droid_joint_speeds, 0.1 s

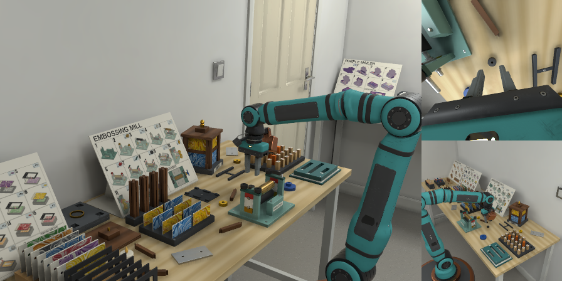R joints 16 -15 120 0 75 90, 479 -117 77, 0 1 -100, 96 -27 -1, 34. Base. Camera -57 1508 756, 38 -87 -31, -91 -41 2

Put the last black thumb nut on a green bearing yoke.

[0.01, 0.02, 0.07, 0.00, -0.09, -0.01, 0.69, 0.000, 0.000, 0.00]
